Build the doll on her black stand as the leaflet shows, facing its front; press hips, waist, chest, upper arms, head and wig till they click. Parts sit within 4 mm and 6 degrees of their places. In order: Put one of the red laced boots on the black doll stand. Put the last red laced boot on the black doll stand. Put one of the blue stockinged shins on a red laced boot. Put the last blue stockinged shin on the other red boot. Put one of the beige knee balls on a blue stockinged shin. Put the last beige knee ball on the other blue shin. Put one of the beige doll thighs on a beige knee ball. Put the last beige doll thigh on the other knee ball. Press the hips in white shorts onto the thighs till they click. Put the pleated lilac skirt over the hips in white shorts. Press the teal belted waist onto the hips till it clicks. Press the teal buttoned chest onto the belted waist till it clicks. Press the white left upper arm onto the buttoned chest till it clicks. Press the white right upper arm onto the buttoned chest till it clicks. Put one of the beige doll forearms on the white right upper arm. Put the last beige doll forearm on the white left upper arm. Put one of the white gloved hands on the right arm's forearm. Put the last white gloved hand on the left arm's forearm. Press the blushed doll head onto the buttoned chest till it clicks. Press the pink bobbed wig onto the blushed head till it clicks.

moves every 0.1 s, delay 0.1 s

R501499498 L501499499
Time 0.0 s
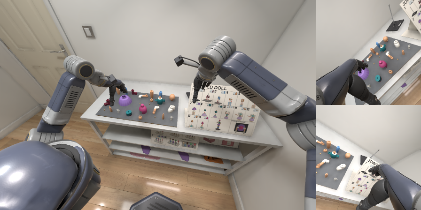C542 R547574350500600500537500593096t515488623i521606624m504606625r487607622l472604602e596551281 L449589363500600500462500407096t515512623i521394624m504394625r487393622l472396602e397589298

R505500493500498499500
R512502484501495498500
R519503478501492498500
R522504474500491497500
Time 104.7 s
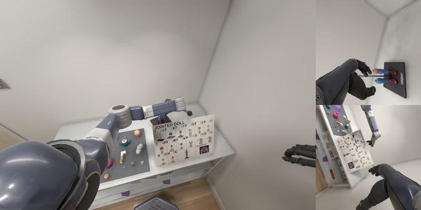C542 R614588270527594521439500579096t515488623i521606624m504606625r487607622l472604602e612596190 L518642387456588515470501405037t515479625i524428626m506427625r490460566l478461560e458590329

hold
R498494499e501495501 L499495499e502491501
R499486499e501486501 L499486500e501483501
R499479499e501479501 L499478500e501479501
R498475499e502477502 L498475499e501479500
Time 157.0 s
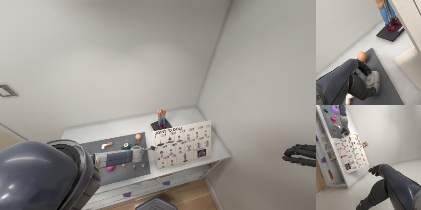C542 R614588270527594521439500579096t515488623i521606624m504606625r487607622l472604602e613596191 L467700339500600500526500403037t515479625i524427626m507427625r490460566l479461559e408614286

Lt500499500i499503500m500505500
Li499502499m500505500
Lm500505500
hold
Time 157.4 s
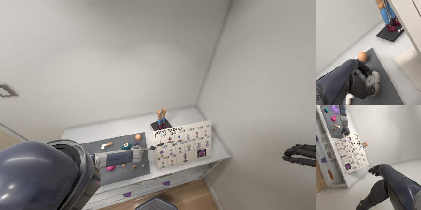C542 R614588270527594521439500579096t515488623i521606624m504606625r487607622l472604602e613596191 L467700339500600500526500403033t514479625i524428626m507433626r490460566l479461559e408614286

Lt501491498i500507499m499503499
L500499499t501489498r500500498l500499498
L500495499r500500497l500500498
L499490500i499505499m500502499l500500497
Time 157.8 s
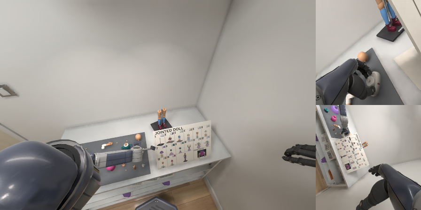C542 R614588270527594521439500579096t515488623i521606624m504606625r487607622l472604602e613596191 L467699339500600500526500403024t515474624i524433625m506435625r490460565l479461558e408613286

L499484500t500494499i499504499m500505498r500500497l500500498
L499481499t500493498m500506498l501499498
L500487499t500491498i500504499r500499497l501499498
L500495499t500490497i500504499m500506498l501499498
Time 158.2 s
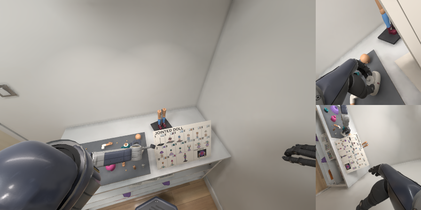C542 R614588270527594521439500579096t515488623i521606624m504606625r487607622l472604602e613596191 L467693339500600500526500403022t515473624i523435625m506436625r490460561l479460556e406611286

Lt500489497i499505499r500499498l500499498
Lt501488497m500507498r500499498l500499498
Lt501487497i499506499m500508497r500499498
Lt501486496i499507498r500499498l500499498
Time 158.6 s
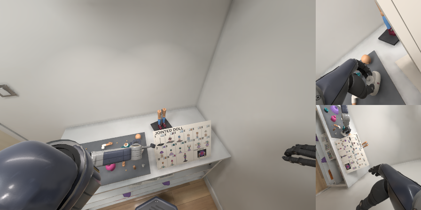C542 R614588270527594521439500579096t515488623i521606624m504606625r487607622l472604602e613596191 L467692339500600500526500403021t515472624i523435625m506436625r490458559l479459553e406611286

L500494502500502500500t501484496m500509497r500499498e498495506
L502483505500505500500e495489510
L506473512500507500500e495486513
L510466519500508500500e496484518
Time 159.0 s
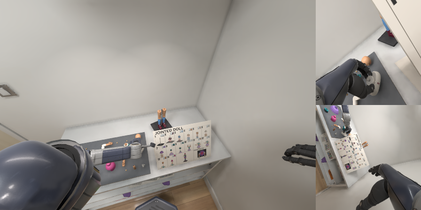C542 R614588270527594521439500579096t515488623i521606624m504606625r487607622l472604602e613596191 L468687341500600500521500402021t515472624i523436625m506436625r490457557l478458552e404607290

L513463525500509500500e499482523
L515462529500510500500e502480526
L517462531501510500500e505479527
L518464532501509500500e507479528
